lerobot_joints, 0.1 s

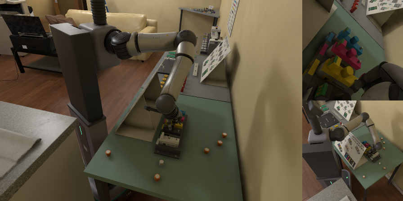R joints 111 52 -76 111 -86 92 6, 78 -479 910, -1 -2 -100, 98 18 -2, 5, tips 13 26 104, 13 50 105, 6 38 53, -8 36 47. Torso joints 828. Base. Camera -425 -857 1465, 58 60 -56, 73 -69 2
{"j1.pos": 111.5, "j2.pos": 52.4, "j3.pos": -76.4, "j4.pos": 110.8, "j5.pos": -86.5, "j6.pos": 92.4, "j7.pos": 6.5, "grip.pos": 7, "thumb_x.pos": 12.5, "thumb_y.pos": 25.6, "thumb_z.pos": 104.3, "index_x.pos": 13.2, "index_y.pos": 49.9, "index_z.pos": 105.1, "middle_x.pos": 5.7, "middle_y.pos": 37.6, "middle_z.pos": 53.2, "ring_x.pos": -8.1, "ring_y.pos": 35.6, "ring_z.pos": 47.0, "t1.pos": 827.7, "forward.pos": 0.0, "left.pos": 0.0, "turn_left.pos": 0.0}

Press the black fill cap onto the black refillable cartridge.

{"j1.pos": 111.4, "j2.pos": 52.7, "j3.pos": -75.9, "j4.pos": 110.7, "j5.pos": -86.3, "j6.pos": 92.0, "j7.pos": 6.3, "grip.pos": 0, "thumb_x.pos": 14.5, "thumb_y.pos": 42.4, "thumb_z.pos": 98.5, "index_x.pos": 16.2, "index_y.pos": 33.2, "index_z.pos": 98.4, "middle_x.pos": 5.6, "middle_y.pos": 37.6, "middle_z.pos": 53.1, "ring_x.pos": -8.1, "ring_y.pos": 34.8, "ring_z.pos": 47.6, "t1.pos": 827.7, "forward.pos": 0.0, "left.pos": -0.1, "turn_left.pos": 0.0}
